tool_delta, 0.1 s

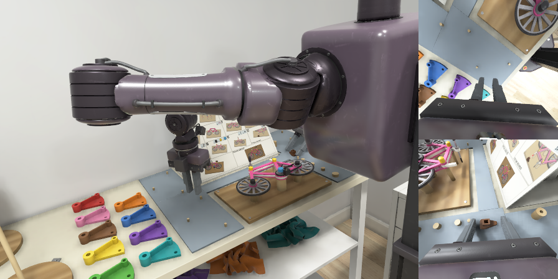R 275 555 1147, -67 68 -29, -40 0 92, 56. L -103 446 753, 0 100 0, 85 0 -52, 19. Base. Camera 1376, -5 37 93, 99 13 0

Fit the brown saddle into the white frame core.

R499500500500500500460 L500500500
